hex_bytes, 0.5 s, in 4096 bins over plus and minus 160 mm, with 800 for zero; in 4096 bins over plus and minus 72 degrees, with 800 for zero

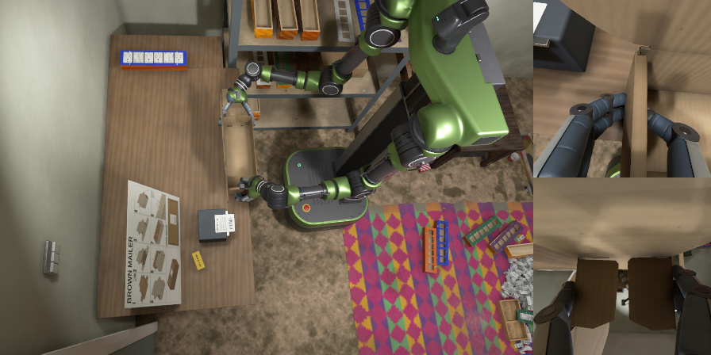R 69 1521 763, 4 43 -90, 99 8 9, 126, tips 0 -73 146, 12 72 147, -12 72 148. L 83 1537 439, -58 81 -6, -10 0 99, 3, tips 0 20 142, 12 -1 144, -12 -1 145. Base. Camera 2367, 13 94 32, 99 -13 0

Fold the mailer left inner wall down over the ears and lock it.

8028036128008008000118007DF7EF8008167FB8008337DF8027FB800800800800FFF800800800800800800800800800800800800
